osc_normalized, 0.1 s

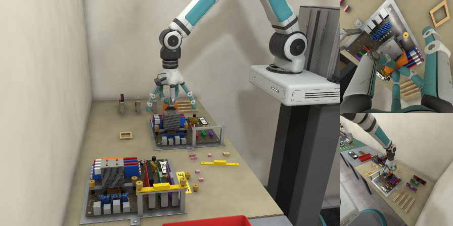R 556 48 922, -1 1 -100, -2 -100 -1, 14, tips 0 -15 133, 89 -29 145, 9 11 133, -9 12 132, -89 -29 145. Base. Camera 760 1122 1332, -17 -91 -38, -98 18 1

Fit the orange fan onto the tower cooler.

[-0.003, -0.001, -0.003, 0.008, -0.023, 0.000, 1.00, 0.000, 0.000, 0.000, 0.000, 0.000, 0.000, 0.000, 0.000, 0.000, 0.000, 0.000, 0.000, 0.000, 0.000, 0.000, 0.000, 0.000, 0.000]
